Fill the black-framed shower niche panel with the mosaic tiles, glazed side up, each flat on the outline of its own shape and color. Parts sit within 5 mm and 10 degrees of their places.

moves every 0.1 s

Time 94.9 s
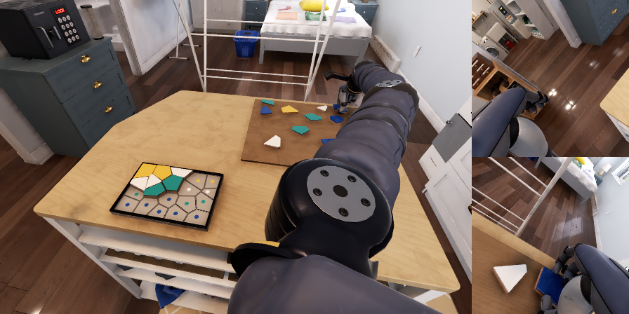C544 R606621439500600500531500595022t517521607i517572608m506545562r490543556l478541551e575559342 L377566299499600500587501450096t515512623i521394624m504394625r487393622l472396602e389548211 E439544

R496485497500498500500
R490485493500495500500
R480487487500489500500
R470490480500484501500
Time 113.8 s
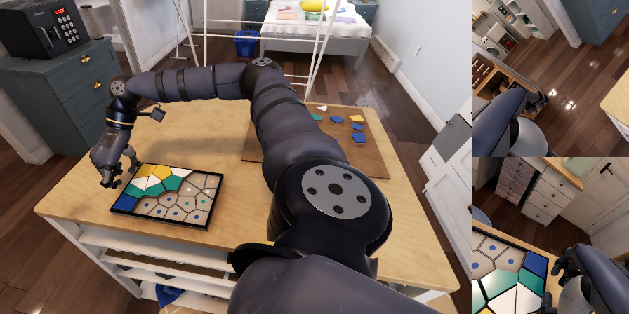C544 R429610342500600500456500410015t517525607i517568608m506544574r490541566l478539559e514556361 L377566299499600500587501450096t515512623i521394624m504394625r487393622l472396602e389548212 E439544

R505501502500502500500t499493500i499507500
R511501505500505500500e515495501
R523501510500509500500e528495501
R534501515500513500500e542498500
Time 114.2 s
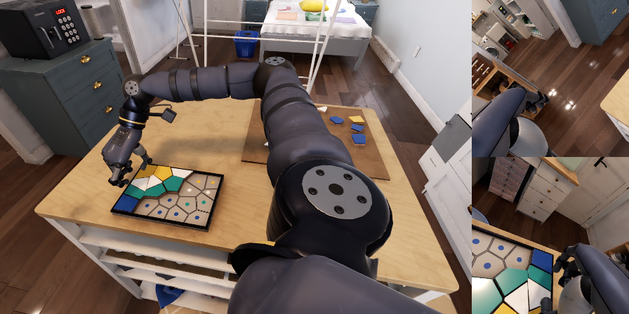C544 R436611345500600500447500415026t517518607i516575608m506544574r490541566l479539560e522555361 L378567299499600500587501450096t515512623i521394624m504394625r487393622l472396602e389549212 E439544

R545501520500518500500e557500496
R553500523500521500500e567500490
R557500524500522500500
R558500524500522500500
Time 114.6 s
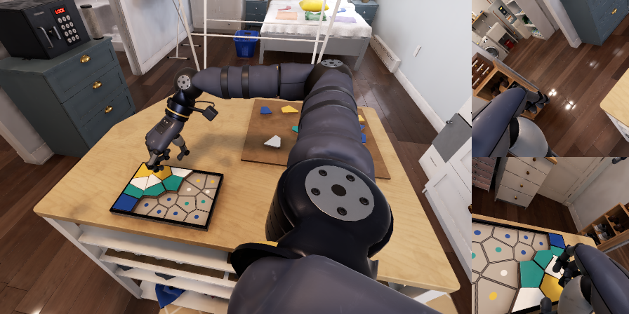C544 R459610354499600500423500436026t517518607i516575608m506544574r490541566l479539560e548555357 L377566299499600500587501450096t515512623i521394624m504394625r487393622l472396602e389548212 E439544

R557501524500522500500
R556501524500522499500
R556500524499523499500
R557501525500523500500e547506462
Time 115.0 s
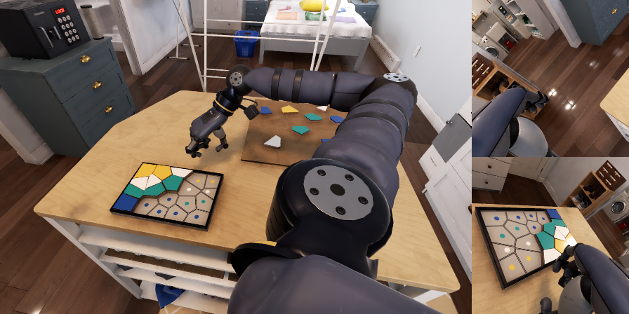C544 R484609365500600500406500465026t517518607i516575608m506544574r490541566l479539560e573557343 L377566299499600500587501450096t515512623i521394624m504394625r487393622l472396602e389548212 E439544

R557501525500522500500e541508462
R557501524500522499500
R556501525500522499500
R556501525500522499500
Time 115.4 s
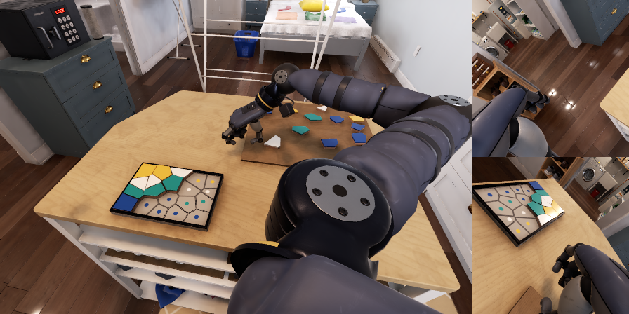C544 R509610375500600500400500498026t517518607i516575608m506544574r490541566l479539560e589559326 L377566299499600500587501450096t515512623i521394624m504394625r487393622l472396602e389548212 E439544

R556500525500522500500
R557500524500523500500
R557501524500523499500
R557501525500522499500e510502479
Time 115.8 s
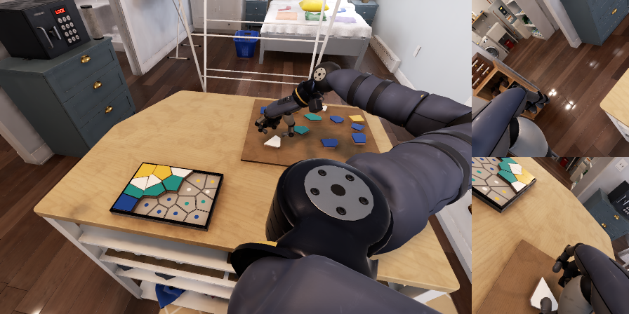C544 R534609385500600500405500532026t517518607i516575608m506544574r490541566l479539560e597559313 L377566299499600500587501450096t515512623i521394624m504394625r487393622l472396602e389548212 E439544

R556501525500522500500e508502482
R556501524500522500500
R556501524500523499500
R556501525501523499500
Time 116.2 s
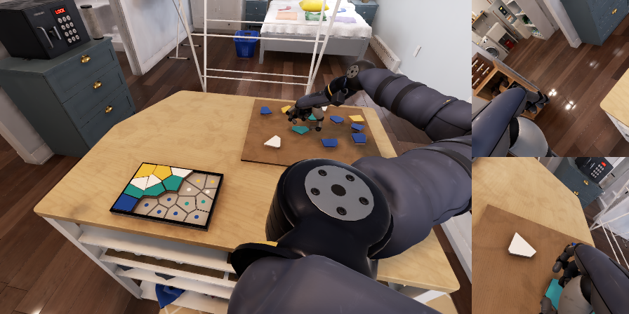C544 R559609395499600499421500562026t517518607i516575608m506544574r490541566l479539560e599559307 L377566299499600500587501450096t515512623i521394624m504394625r487393622l472396602e389548212 E439544

R557501525501522499500
R557501525500522499500
R556501525500523499500
R556501525500523499500
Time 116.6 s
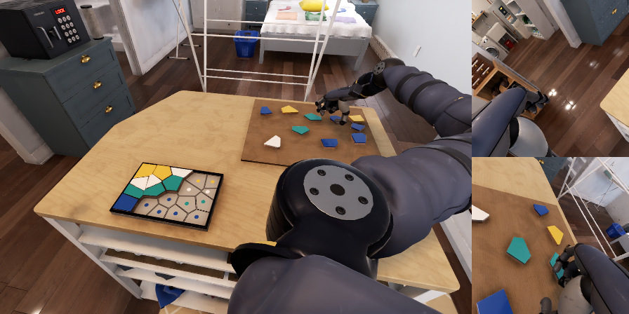C544 R584609405500600499446500584026t517518607i516575608m506544574r490541566l479539560e599558308 L377566299499600500587501450096t515512623i521394624m504394625r487393622l472396602e389548212 E439544

R556501525501522499500
R556501525501522499500
R554502524500522500500
R550503523500520499500
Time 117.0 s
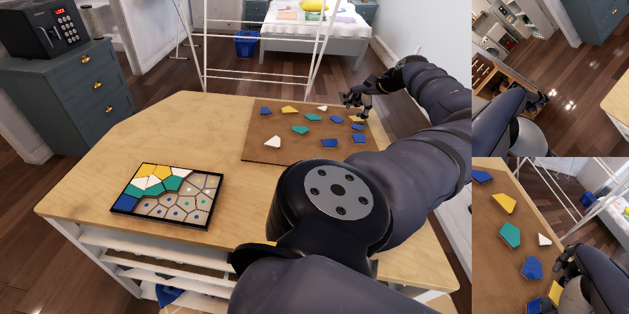C544 R608610415499600499477500597026t517518607i516575608m506544574r490541566l479539560e596558316 L377566299499600500587501450096t515512623i521394624m504394625r487393622l472396602e389548212 E439544

R540504519501516499500
R530504515501513499500
R518504509500508499500
R508504505500504499500
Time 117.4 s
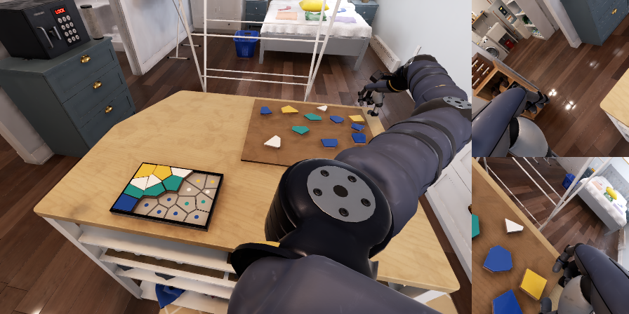C544 R620611420499600500493500600026t517518607i516575608m506544574r490541566l479539560e590560325 L377566299499600500587501450096t515512623i521394624m504394625r487393622l472396602e389548212 E439544

R503503502
hold
hold
hold
R490512502
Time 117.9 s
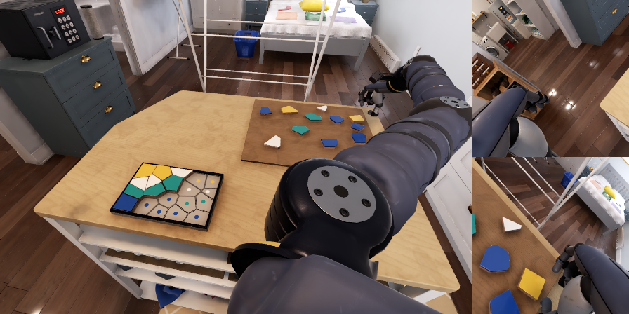C544 R620612420500600500494500600026t517518607i516575608m506544574r490541566l479539560e589560326 L377566299499600500587501450096t515512623i521394624m504394625r487393622l472396602e389548212 E439544

R482522503
R486523503
R496520501
R500516500
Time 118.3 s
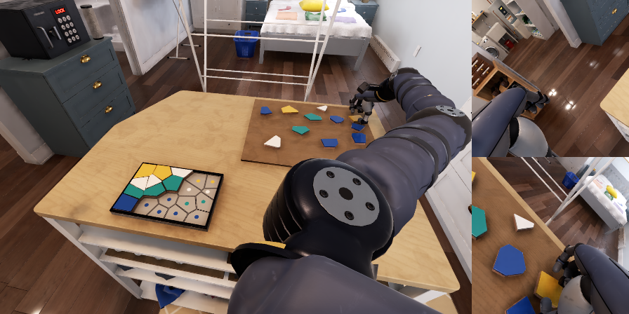C544 R615621421500600500493500600026t517518607i516575608m506544574r490541566l479539560e590564325 L377566299499600500587501450096t515512623i521394624m504394625r487393622l472396602e389548212 E439544

R500511499
R500506500
hold
hold
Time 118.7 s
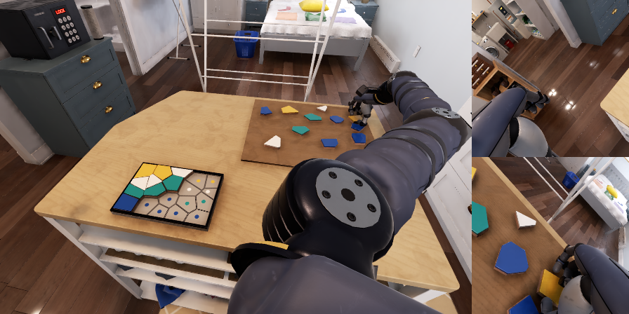C544 R615622422500600500493500600025t516518606i516575608m506544574r490541566l479539560e589565326 L378566299499600500587501450096t515512623i521394624m504394625r487393622l472396602e389548212 E439544

Rt501504500i501495500
Rt501505500
Ri501495500
Ri500495500
Ri499500500
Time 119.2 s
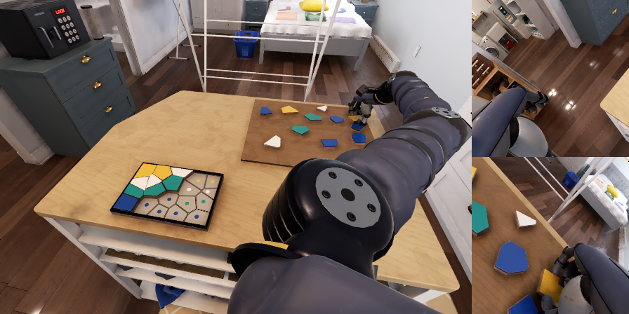C544 R615622422500600499493501600019t516521607i517569608m506544574r490541566l479539560e589565326 L377566299499600500587501450096t515512623i521394624m504394625r487393622l472396602e389548212 E439544

Rt500500499i500498499l500500499
Rt500503499i501495498m500500497r500500497l500500498
Rt501505499i502492497l501500497
Ri501493497m500500497r500500497
Rt501507498i501491497m500500497r500500497l501500497
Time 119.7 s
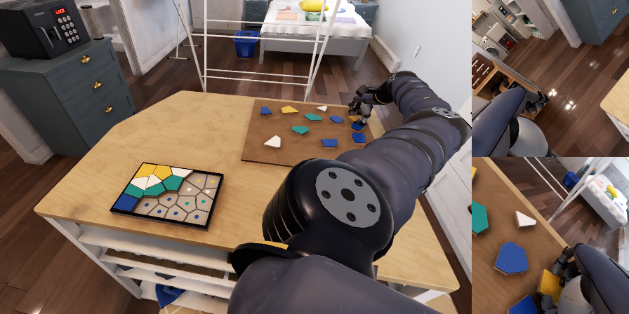C544 R615622422500600500493500600019t516522606i517569608m506544571r490541563l479539557e589565326 L377566299499600500587501450096t515512623i521394624m504394625r487393622l472396602e389548212 E439544

Rm500500497r500500497
Rm500500497r500500497l500500498
Rm500500497r500500497l500500498
R500502500
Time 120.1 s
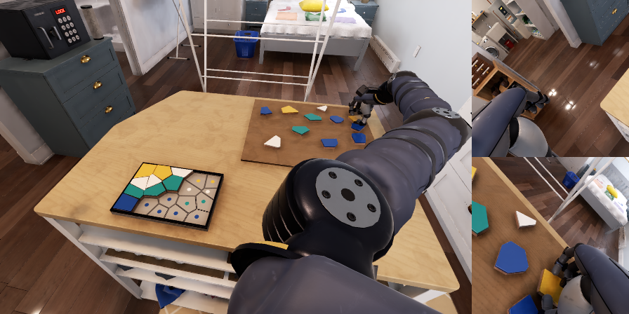C544 R615622422500600500493500600019t516522606i517570608m506544567r490540559l479539554e589565326 L377566299499600500587501450096t515512623i521394624m504394625r487393622l472396602e389548212 E439544

R500496500m500500497r500501497l500501498
R500489500
R495485497500498500500t499504498i501493497m500501497
R489484493500497500500t499502498i501495498r499502499l500501499
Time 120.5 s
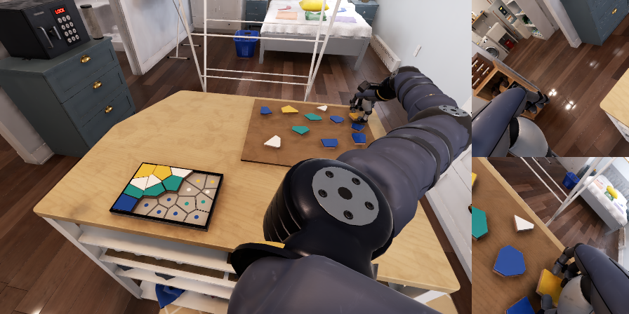C544 R614618421500600500492500600019t517522607i517569608m506544564r490541557l479540552e590563324 L377566299499600500587501450096t515512623i521394624m504394625r487393622l472396602e389548211 E439544

R479487487501494500500m500501500r499501500l500501500e515484478
R470490481500491500500m500500502r500501501
R459494475500488500500t500503499r500500501
R451497471500485501500i501494498
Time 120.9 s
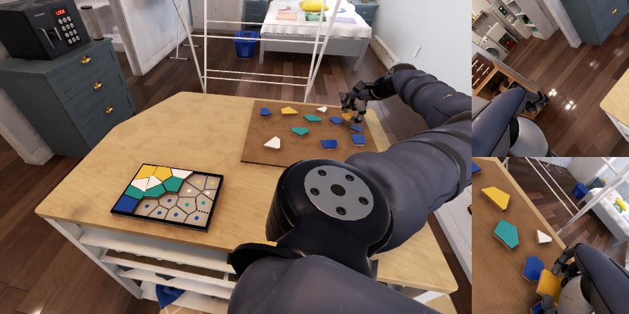C544 R602615414501600500480500598019t517522607i517570608m506545565r490542557l478541552e597558313 L377568299499600500587501450096t515512623i521394624m504394625r487393622l472396602e389549212 E439544

R447499469500484501500t500504499i501493498m500500499r500500499
R446500468499484500500t499505498i501492497r500501499l500501499
R446501468499484501500t499506497m500500498
R446501468500484501500t500507497i502491496
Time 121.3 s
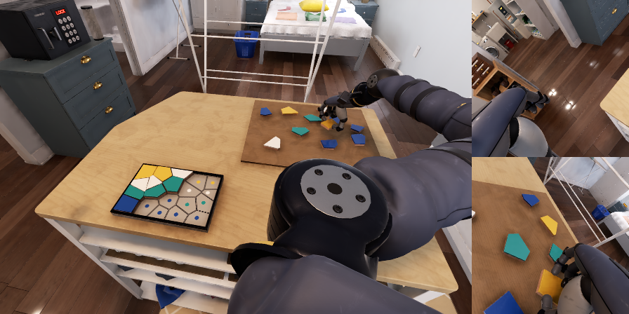C544 R578614401501600500457500590019t516522607i517569608m506545564r490543557l478542551e601556302 L377568299499600500587501450096t515512623i521394624m504394625r487393622l472396602e389549212 E439544

R446502468500484501500t500507497r500500499
R447502468499484501500
R447501469499484500500
R446501469499484500500
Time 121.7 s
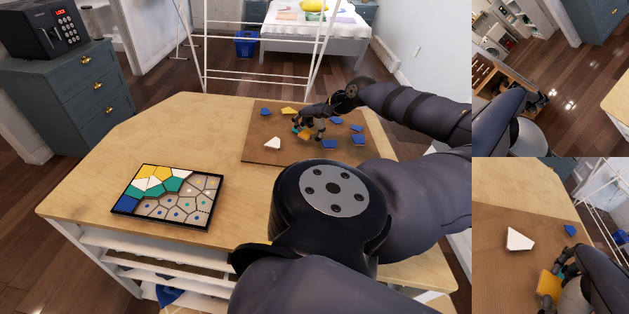C544 R555614387501600500437500578019t517522607i518569608m506545563r490543556l478542551e602554298 L377568299499600500587501450096t515512623i521394624m504394625r487393622l472396602e389549212 E439544

R446501469500484501500t500506497i501492497
R447501469500484501500i501491497
R447501468499484501500t500507497
R447501469499484500500
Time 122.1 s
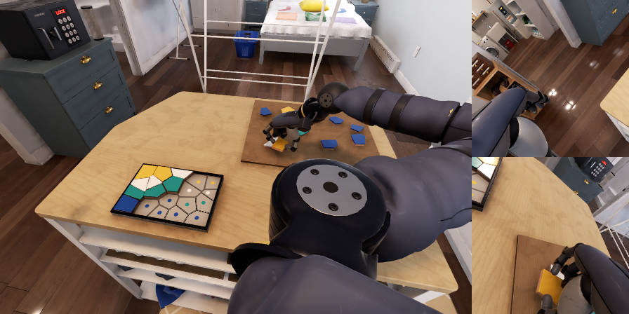C544 R532614374500600500421500561019t517522607i518569608m506545563r490543556l478542551e601552301 L377568299499600500587501450096t515512623i521394624m504394625r487393622l472396602e389549212 E439544

R447502469500484500500t500505498i501492497
R447502469500485501500t499503499i500494498e491501523
R446501469500485501500m500500501r500500501e487503529
R447501469499484500500t499502498i500495498l501499501e485503534
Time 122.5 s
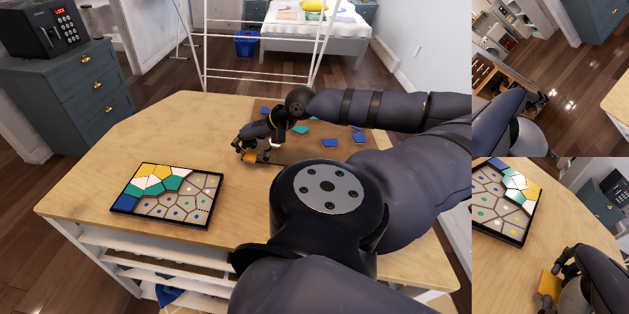C544 R508612361500600500409500541019t516522607i517569608m506545563r490543556l478542551e597549312 L377566299499600500587501450096t515512623i521394624m504394625r487393622l472396602e389548212 E439544

R449501470500485500500t500502498m500500502r500499502
R452503472500486501500t500503498i501494498l501499501
R461504476500489501500t500502499i501495498l500500501
R471504482500492500500
